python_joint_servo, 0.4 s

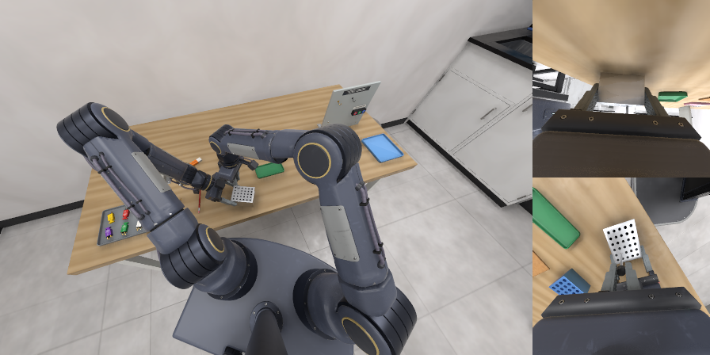R joints -49 66 11 69 -24 64 -19, 360 239 138, 0 0 -100, -100 2 0, 15. L joints 47 41 4 115 35 44 -155, 344 251 31, 14 -74 -65, 98 18 0, 75. Torso joints 539. Camera 39 22 739, 52 15 -84, 28 -96 0
right.servo_j([-0.864, 1.158, 0.196, 1.207, -0.418, 1.120, -0.334])
right.gripper.move(0.015)
left.servo_j([0.814, 0.720, 0.068, 2.011, 0.618, 0.761, -2.700])
left.gripper.move(0.075)
torso.move(0.539)

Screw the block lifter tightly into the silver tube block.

right.servo_j([-0.906, 1.156, 0.119, 1.202, -0.339, 1.108, -0.012])
right.gripper.move(0.009)
left.servo_j([0.813, 0.721, 0.068, 2.012, 0.618, 0.758, -2.698])
left.gripper.move(0.065)
